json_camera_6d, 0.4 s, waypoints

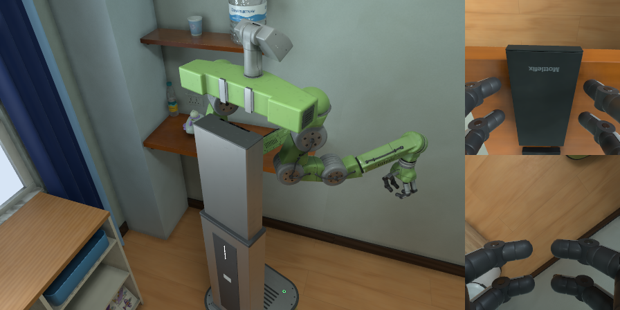R 676 154 1402, 5 79 61, -49 -51 70, 15, tips 18 -16 130, 18 15 130, -18 15 130, -18 -15 131. L 310 42 1792, 13 63 77, -93 -19 31, 79, tips 19 47 146, 18 -48 146, -18 -47 147, -18 46 146. Base. Camera 2093, -4 -79 -61
{"right": {"position": [0.676, 0.154, 1.402], "rotation": [-0.869, 0.332, -0.367, -0.493, -0.512, 0.704], "gripper": 0.015, "thumb": [0.018, -0.016, 0.130], "index": [0.018, 0.015, 0.130], "middle": [-0.018, 0.015, 0.130], "ring": [-0.018, -0.015, 0.131]}, "left": {"position": [0.310, 0.042, 1.792], "rotation": [-0.336, 0.756, -0.562, -0.933, -0.188, 0.306], "gripper": 0.079, "thumb": [0.019, 0.047, 0.146], "index": [0.018, -0.048, 0.146], "middle": [-0.018, -0.047, 0.147], "ring": [-0.018, 0.046, 0.146]}, "base": [0.000, 0.000, 0.000]}

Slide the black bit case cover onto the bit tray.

{"right": {"position": [0.676, 0.154, 1.403], "rotation": [-0.869, 0.332, -0.367, -0.493, -0.511, 0.704], "gripper": 0.015, "thumb": [0.018, -0.015, 0.130], "index": [0.018, 0.015, 0.130], "middle": [-0.018, 0.015, 0.130], "ring": [-0.018, -0.015, 0.130]}, "left": {"position": [0.317, 0.038, 1.815], "rotation": [-0.356, 0.606, -0.711, -0.933, -0.191, 0.305], "gripper": 0.078, "thumb": [0.019, 0.047, 0.146], "index": [0.018, -0.047, 0.146], "middle": [-0.018, -0.046, 0.146], "ring": [-0.018, 0.046, 0.146]}, "base": [0.000, 0.000, 0.000]}
